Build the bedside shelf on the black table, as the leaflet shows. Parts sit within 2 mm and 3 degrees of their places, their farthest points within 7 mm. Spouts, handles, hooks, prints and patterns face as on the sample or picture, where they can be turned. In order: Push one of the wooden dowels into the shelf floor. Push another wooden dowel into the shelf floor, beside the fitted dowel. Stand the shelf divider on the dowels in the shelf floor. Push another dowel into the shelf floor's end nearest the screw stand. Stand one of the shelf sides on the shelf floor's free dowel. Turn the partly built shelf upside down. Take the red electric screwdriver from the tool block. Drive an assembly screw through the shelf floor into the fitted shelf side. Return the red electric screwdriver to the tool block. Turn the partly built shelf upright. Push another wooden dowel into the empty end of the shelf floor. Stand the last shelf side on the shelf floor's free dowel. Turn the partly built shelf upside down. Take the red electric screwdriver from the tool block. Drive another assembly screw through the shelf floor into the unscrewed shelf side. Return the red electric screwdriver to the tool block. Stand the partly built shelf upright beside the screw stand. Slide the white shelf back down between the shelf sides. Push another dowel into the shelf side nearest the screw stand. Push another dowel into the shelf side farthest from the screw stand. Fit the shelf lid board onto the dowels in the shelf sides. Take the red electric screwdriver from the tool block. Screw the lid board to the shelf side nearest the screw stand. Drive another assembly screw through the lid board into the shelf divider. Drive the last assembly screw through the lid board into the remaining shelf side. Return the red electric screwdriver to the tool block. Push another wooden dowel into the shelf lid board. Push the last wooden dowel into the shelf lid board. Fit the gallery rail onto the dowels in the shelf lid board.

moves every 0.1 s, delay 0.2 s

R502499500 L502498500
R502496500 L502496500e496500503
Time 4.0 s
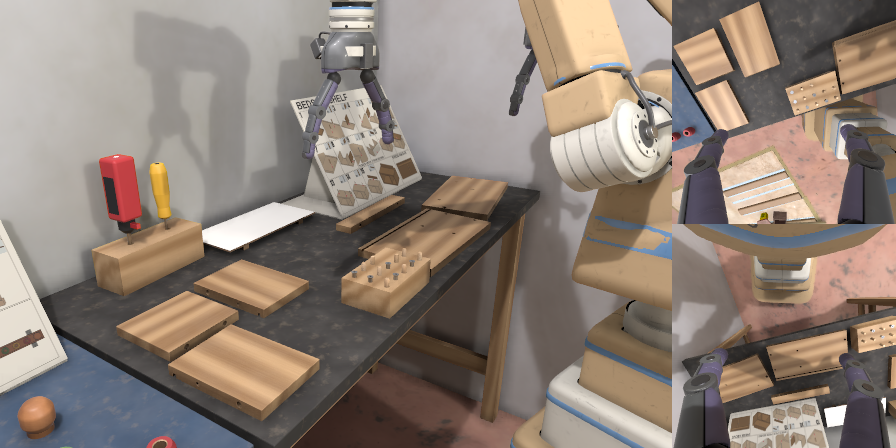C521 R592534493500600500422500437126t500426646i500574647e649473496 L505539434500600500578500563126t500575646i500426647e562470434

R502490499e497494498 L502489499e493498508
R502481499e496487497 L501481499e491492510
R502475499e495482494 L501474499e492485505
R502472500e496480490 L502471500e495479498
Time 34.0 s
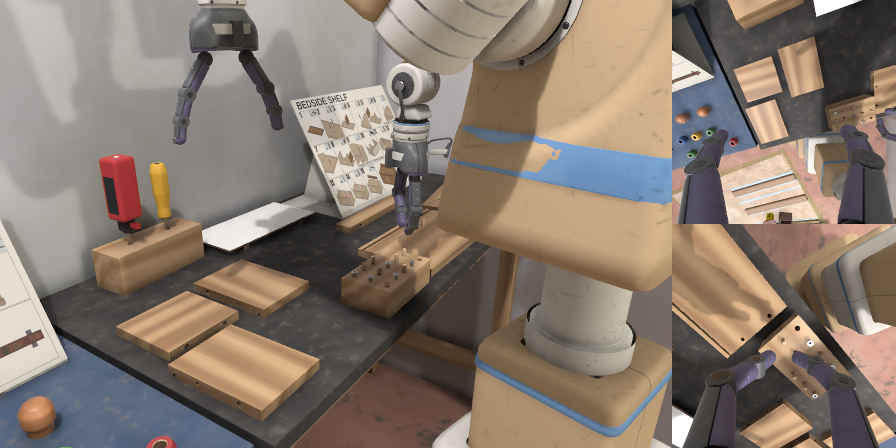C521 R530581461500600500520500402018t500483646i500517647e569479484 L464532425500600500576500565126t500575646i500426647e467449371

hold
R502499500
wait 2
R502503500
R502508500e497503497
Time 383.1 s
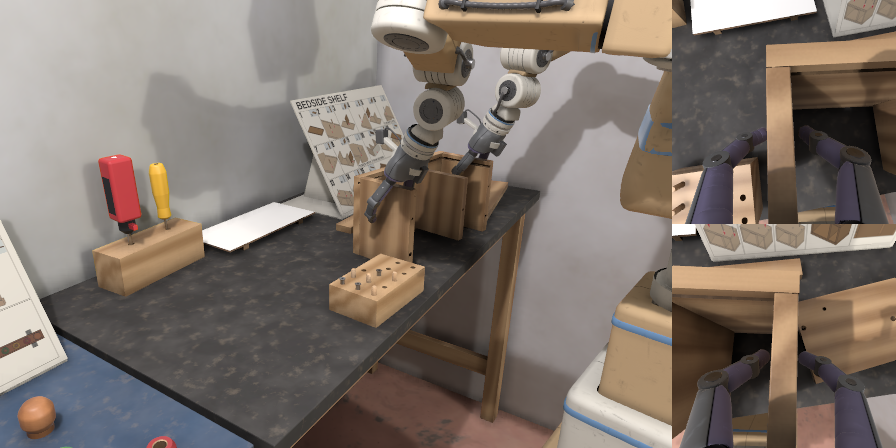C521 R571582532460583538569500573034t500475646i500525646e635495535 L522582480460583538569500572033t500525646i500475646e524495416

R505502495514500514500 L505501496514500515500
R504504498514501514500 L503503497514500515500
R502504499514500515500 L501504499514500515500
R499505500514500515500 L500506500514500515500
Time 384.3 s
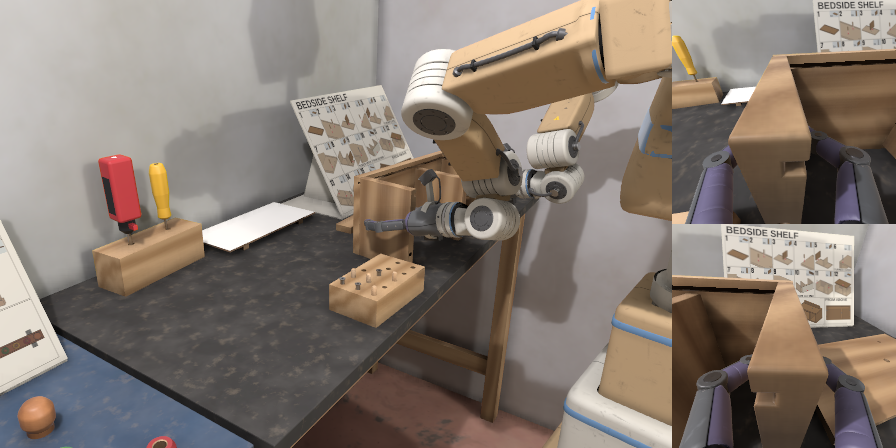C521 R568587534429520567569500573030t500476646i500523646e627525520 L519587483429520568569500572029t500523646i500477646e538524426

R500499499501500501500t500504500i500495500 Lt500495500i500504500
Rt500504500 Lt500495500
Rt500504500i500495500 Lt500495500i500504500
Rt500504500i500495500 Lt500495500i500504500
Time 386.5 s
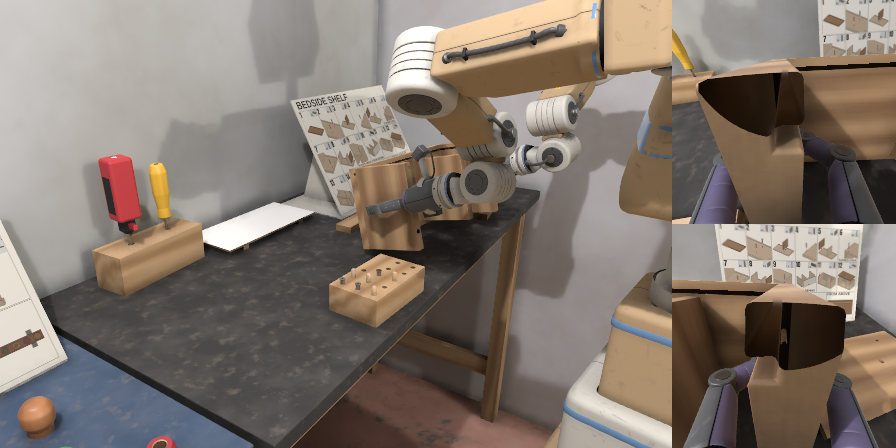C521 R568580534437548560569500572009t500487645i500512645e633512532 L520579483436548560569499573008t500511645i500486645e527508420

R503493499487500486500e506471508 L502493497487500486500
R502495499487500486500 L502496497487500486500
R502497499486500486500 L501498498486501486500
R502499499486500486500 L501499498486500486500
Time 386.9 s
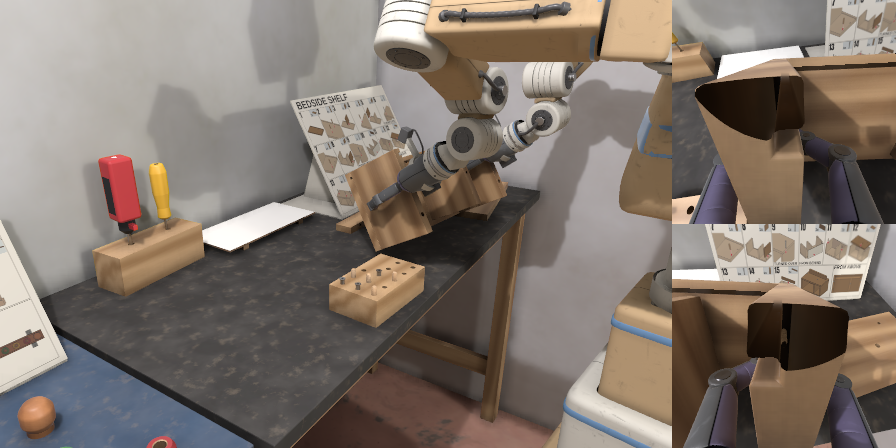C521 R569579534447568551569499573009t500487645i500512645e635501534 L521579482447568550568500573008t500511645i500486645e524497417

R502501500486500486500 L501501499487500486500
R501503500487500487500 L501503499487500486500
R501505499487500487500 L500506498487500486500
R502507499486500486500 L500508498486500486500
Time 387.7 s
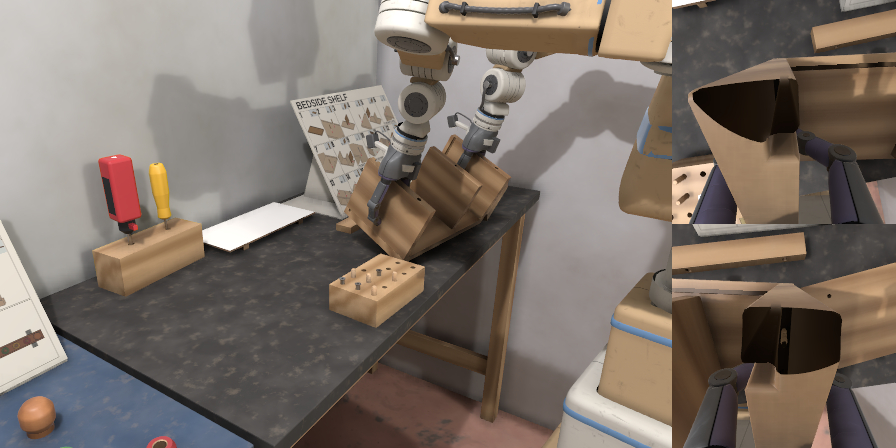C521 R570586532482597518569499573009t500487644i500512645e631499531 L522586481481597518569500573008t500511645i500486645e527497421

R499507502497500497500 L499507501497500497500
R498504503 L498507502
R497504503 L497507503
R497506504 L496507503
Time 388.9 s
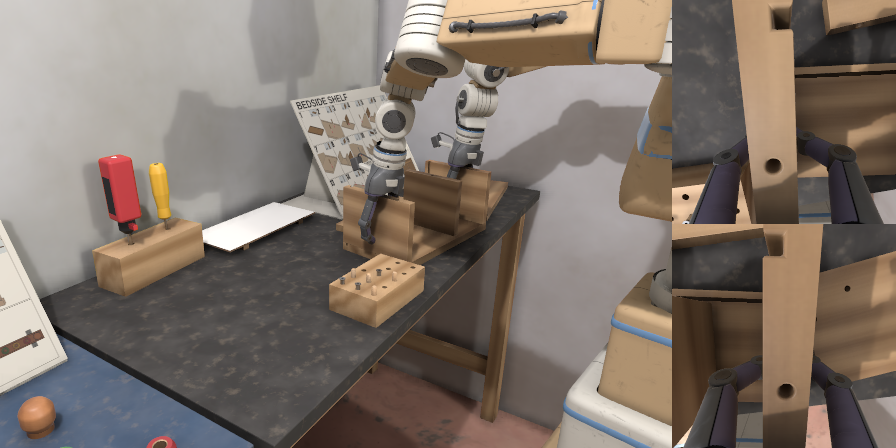C521 R567596535489599511569500573009t500487644i500512645e625505524 L519596484489599510569500573008t500511645i500486645e533503427

R502493499 L501496498
R502488499 L501492498
R501482499 L501484498
R502476499 L501477498
R502470499 L501470498
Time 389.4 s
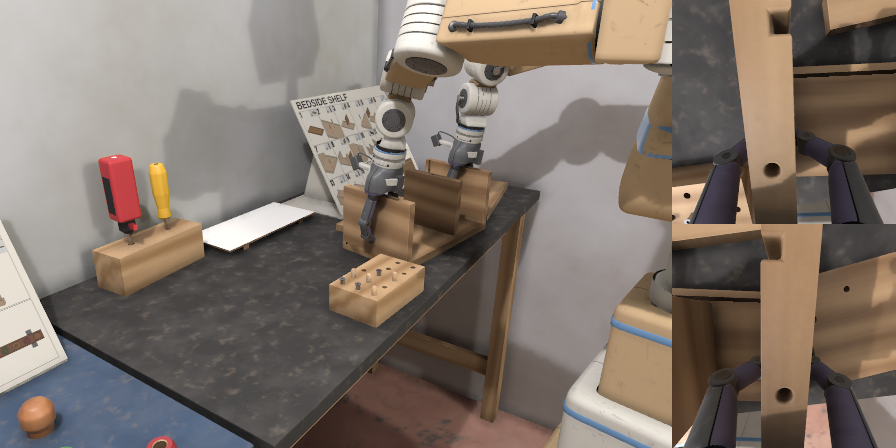C521 R567594535489599511569500573009t500487644i500512645e625503525 L519594483489599510569500573008t500511645i500486645e532501427

R502468499 L502466498
R502467499 L501466498
R502469499e500479498 L501468499e501490501
R502475499e499480497 L501475499e502488501
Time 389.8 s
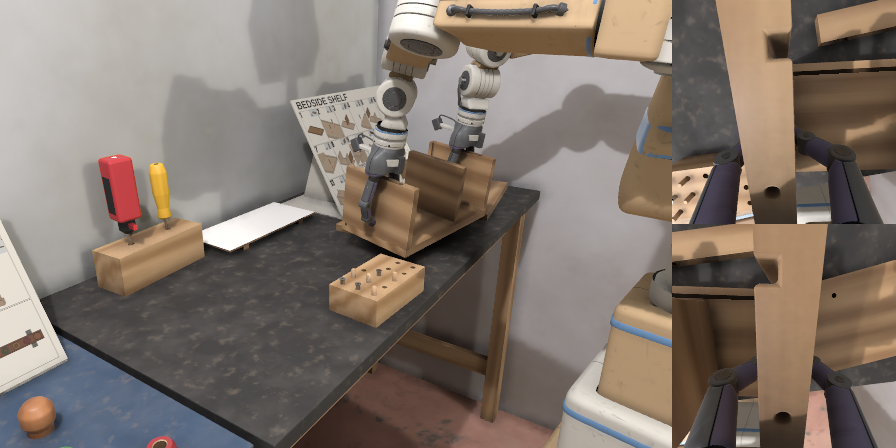C521 R567583535489599511569499573009t500487644i500512645e626496526 L519583483489599511569500573008t500511645i500486645e531493425

R502480499e499483497 L501481498e503487501
R502487498e498490496 L501487498e504492503
R502492499e498496497 L501492498e503498503
Re498500497 Le502500503
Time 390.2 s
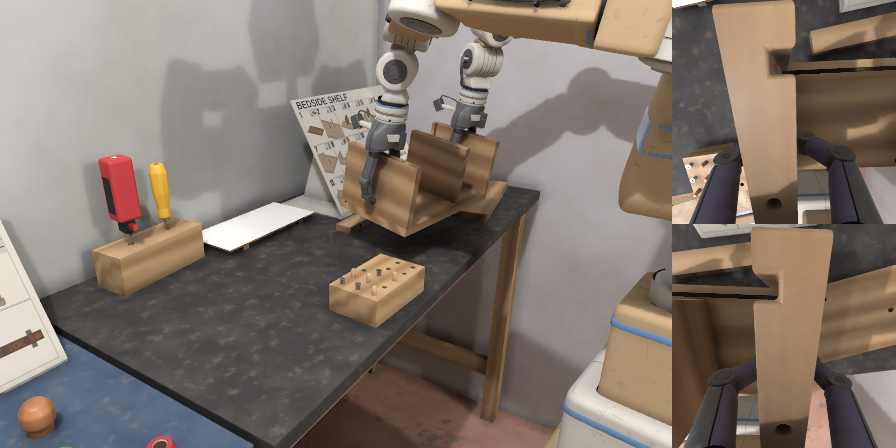C521 R567574535489599511569500573009t500487644i500512645e627488526 L519574483489599511569500573008t500511645i500486645e531489424

hold
hold
hold
hold
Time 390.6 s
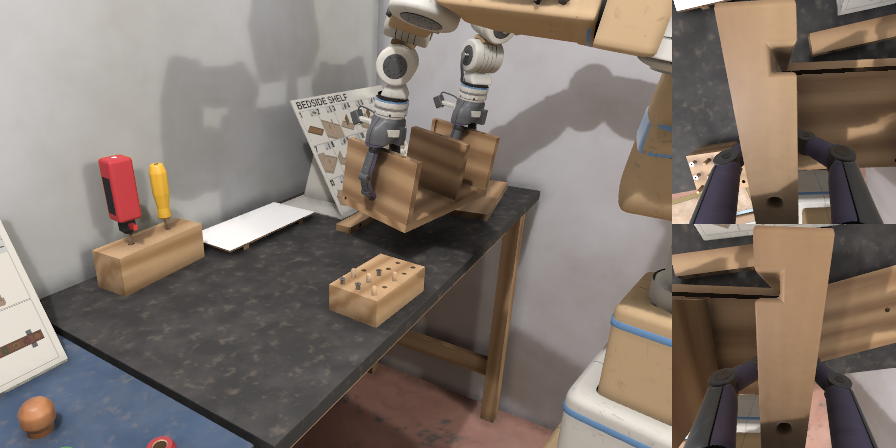C521 R567573535489599511569500573009t500487644i500512645e627488526 L519573484489599511569500573008t500511645i500486645e531489424

hold
hold
B501503502
B502505503
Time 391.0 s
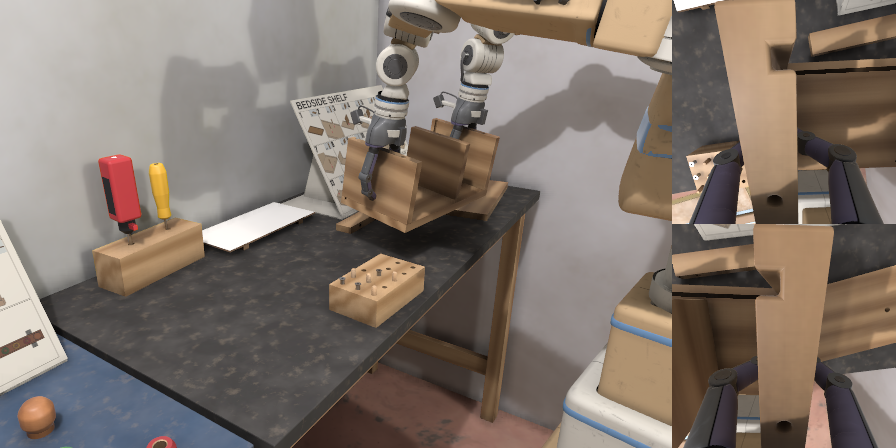C521 R567573535489599511569500573009t500487644i500512645e627488526 L519573484489599511569500573008t500511645i500486645e531489424

B502506503
B501504502
hold
hold
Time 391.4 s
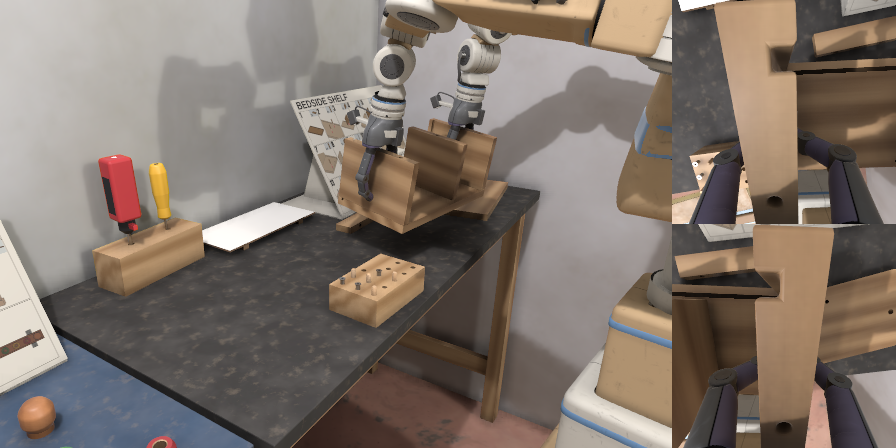C521 R564573533489599511568499573009t500487644i500512645e624488525 L516574481489599511568500573008t500511645i500486645e529489422

B500501501
hold
B501502501
hold
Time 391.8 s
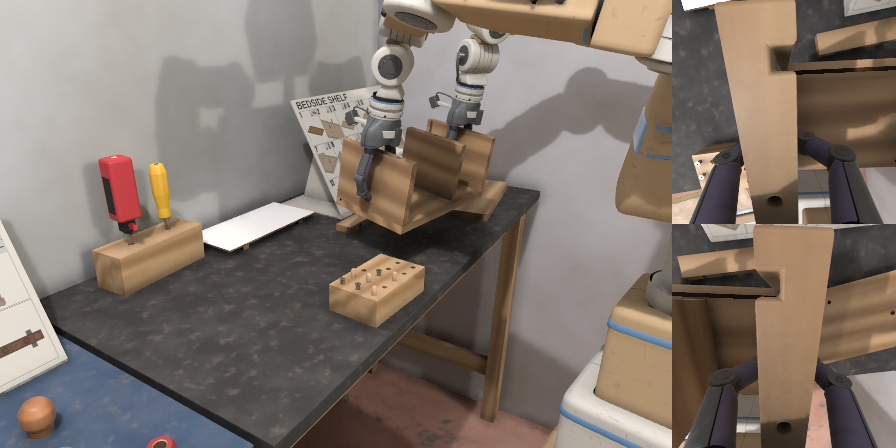C521 R564573533489599511568500573009t500487644i500512645e624488524 L517573481489599511568500573008t500511645i500486645e529489422

B501502501
B501502502
B501503502
B501503502
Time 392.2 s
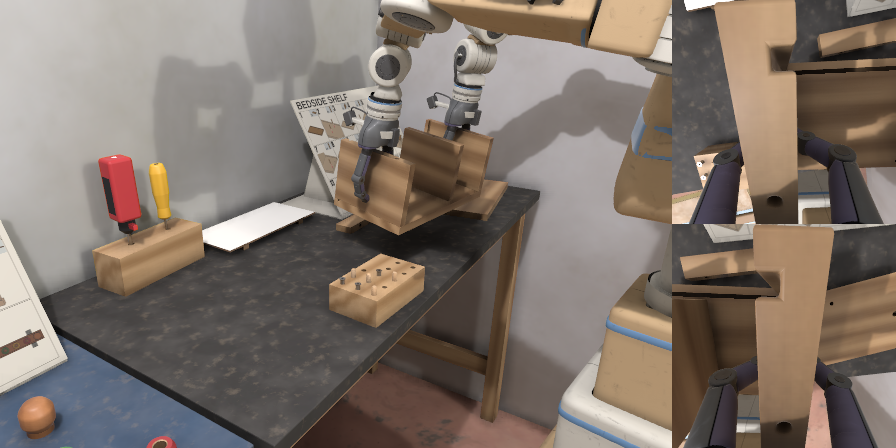C521 R563573533489599511568500574009t500487644i500512645e623488524 L515573481489599511568500574008t500511645i500486645e528489421

B501504502
B501504502
B501504502
B502504502
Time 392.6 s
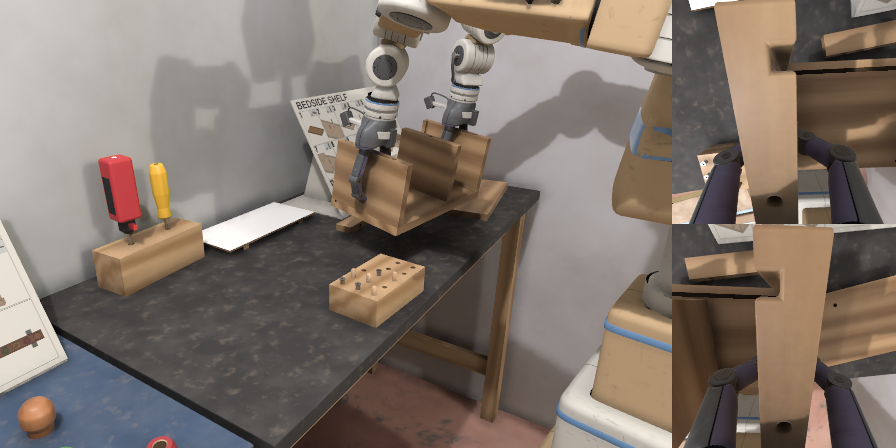C521 R561573532489599511567500574009t500487644i500512645e621488523 L514573479489599511567500574008t500511645i500486645e526489420

B502504502
B501504503
B501505503
B502505503
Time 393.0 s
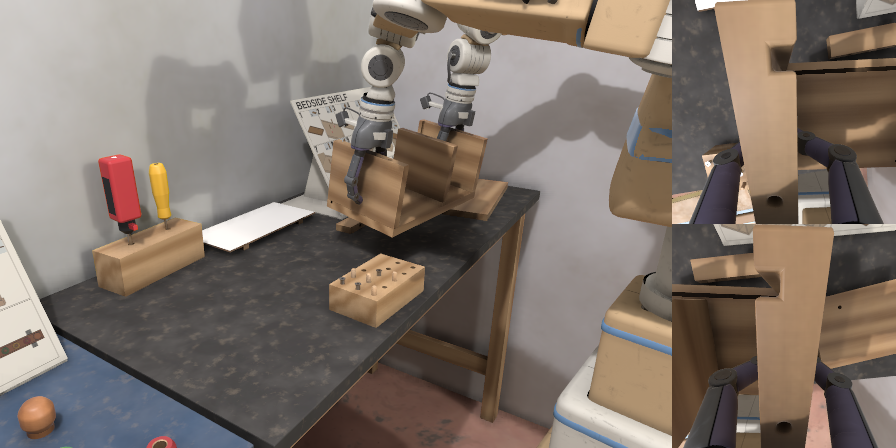C521 R559573530489599511567500574009t500487644i500512645e618488522 L512573478489599510567500574008t500511645i500486645e525489418

B502505503
B502505503
B502505503
B502505503
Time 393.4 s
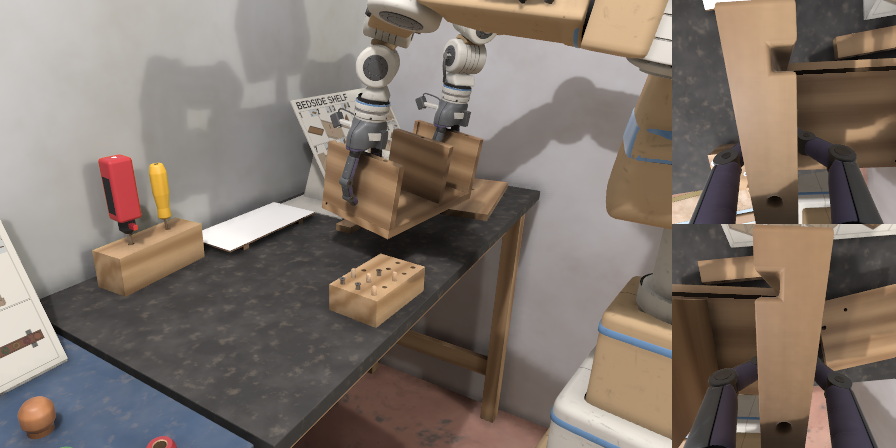C521 R556573529489599511566500575009t500487644i500512645e615488521 L509573475489599510566500575008t500511645i500486645e523489416

B501506503
B501506503
B502505503
B502505503
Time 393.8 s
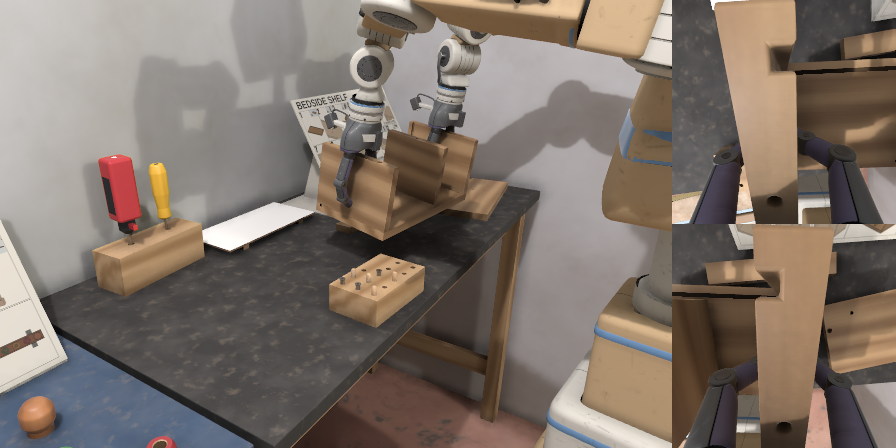C521 R553573527488599511565500576009t500487644i500512645e612488520 L507573473489599510565500576008t500511645i500486645e521489414

B502505503
B502505503
B502505503
Lt500463474i500550457 B502505503
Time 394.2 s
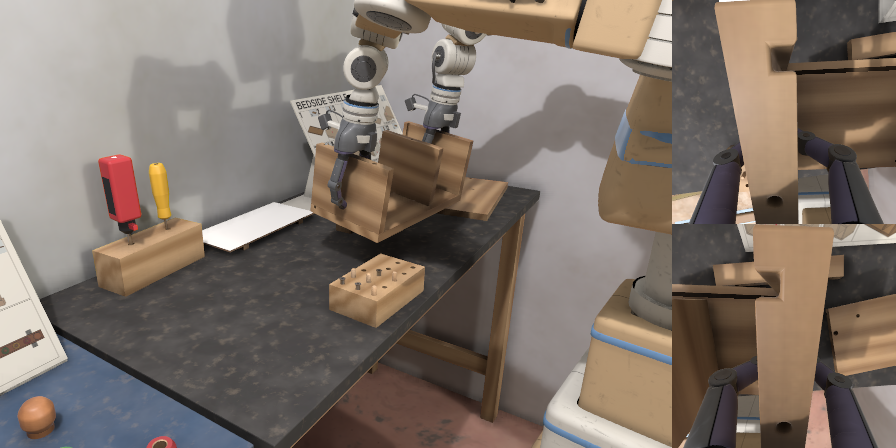C521 R550573525488599510565500576009t500487644i500512645e610488518 L504573471489599510565500576008t500511645i500486645e519489412

B501505503
B501505503
B501505502
B502504502
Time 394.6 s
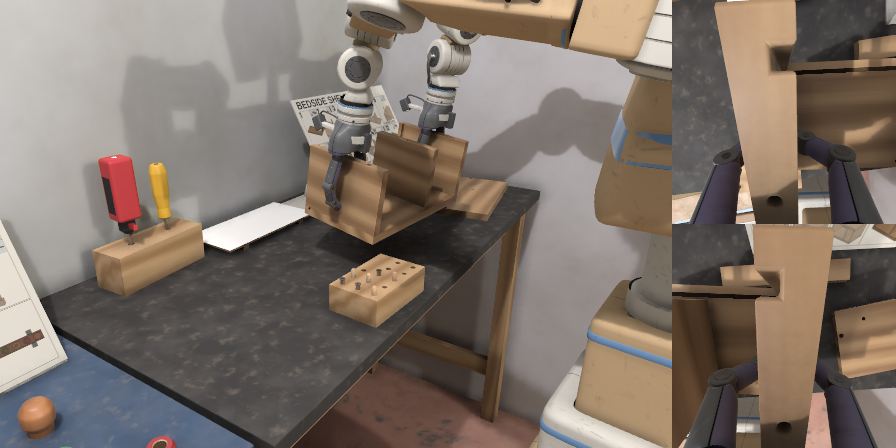C521 R547573523488599510564500577009t500487644i500512645e607488517 L502573469488599510564500577008t500511645i500486645e517489410

B502504502
L502497499 B501504503
B501503502
B501503502
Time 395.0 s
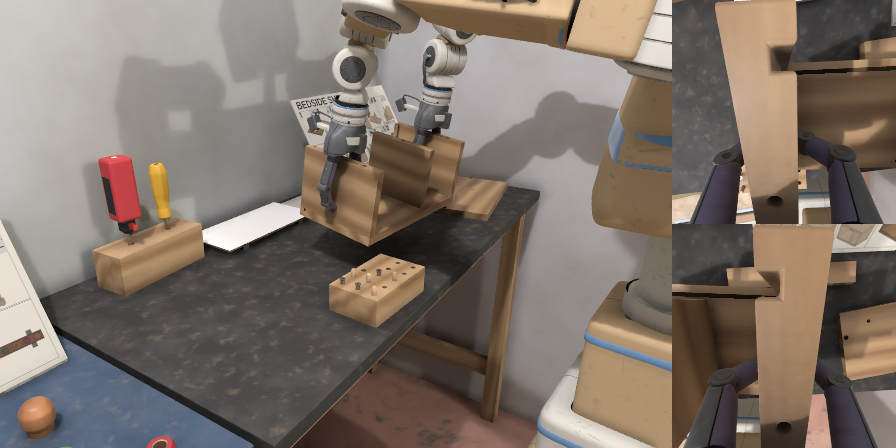C521 R545573522488599510564500577009t500487644i500512645e605488516 L500573467488599510564500577008t500511645i500486645e516489408

hold
B501503501
B501502501
B501502501
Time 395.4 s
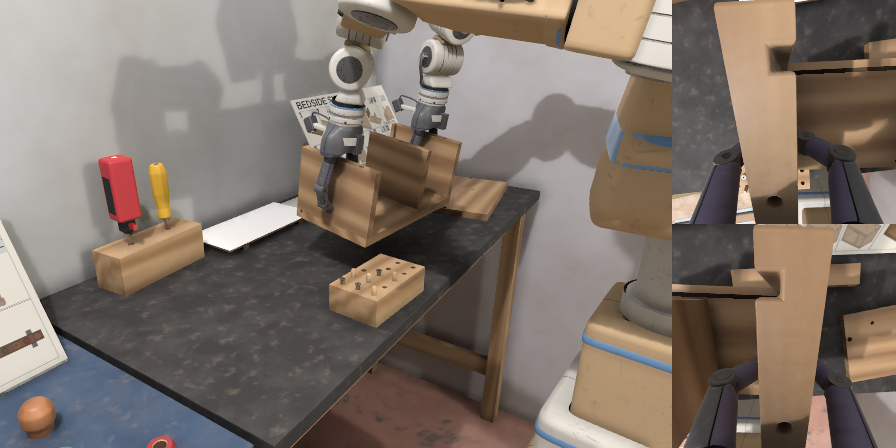C521 R543573521488599510563499577009t500487644i500512645e603488515 L499573466488599510563500578008t500511645i500486645e515489407

B500501501
hold
B500501501
hold
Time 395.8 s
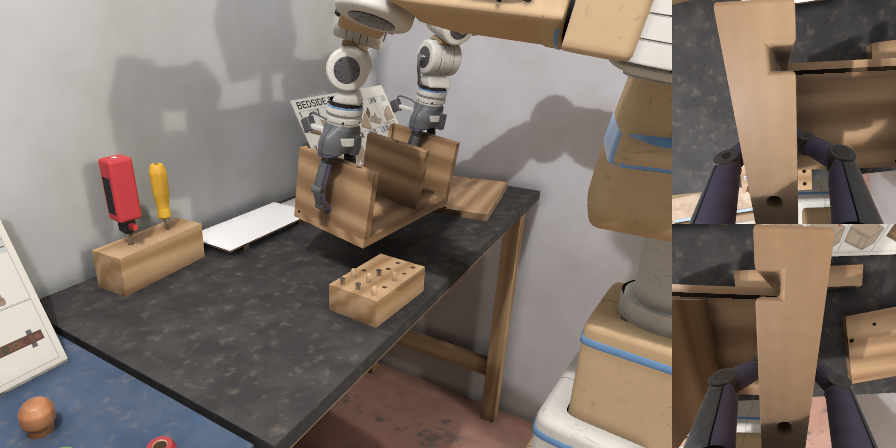C521 R542573520488599510563499578009t500487644i500512645e602488515 L498574465488599510563500578008t500511645i500486645e514489407

B501501501
B501503502
B502506503
R502496498 B502506503
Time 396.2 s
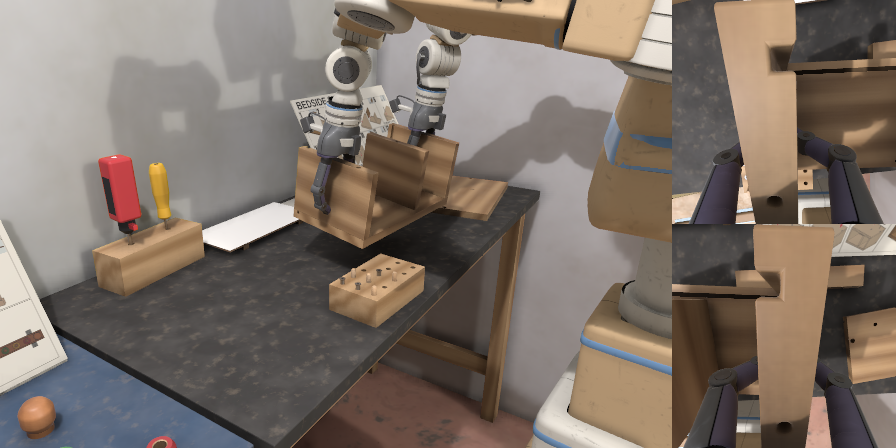C521 R542573520488599510563500578009t500487644i500512645e601488514 L497573464488599510563500578008t500511645i500486645e514489406

hold
hold
B500501500
hold
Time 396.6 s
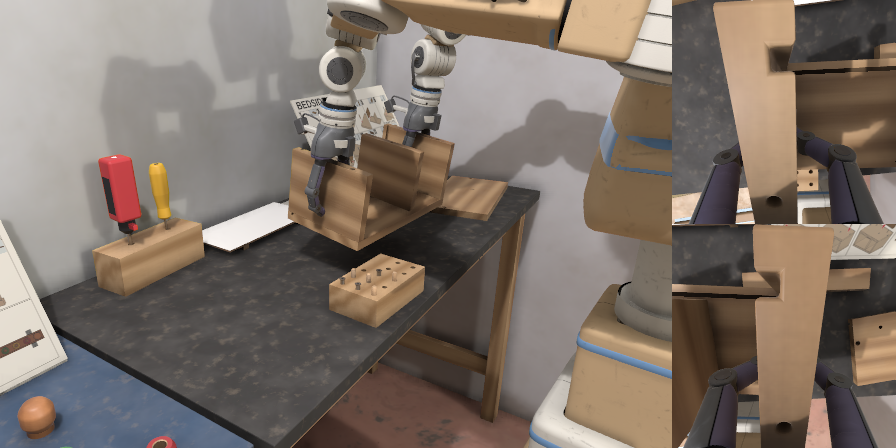C521 R539573518488599510562499578009t500487644i500512645e599488514 L495574462488599510562500578008t500511645i500486645e512489404

B501501501
B501501501
B501502501
B500503501
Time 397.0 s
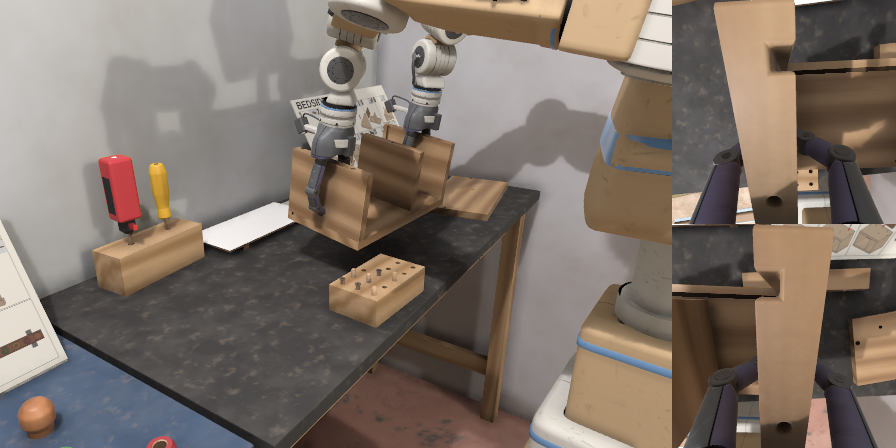C521 R539573518488599510562500578009t500487644i500512645e599488513 L495573462488599510562500578008t500511645i500486645e512489404

B501503502
B501503502
B501503502
B501503502
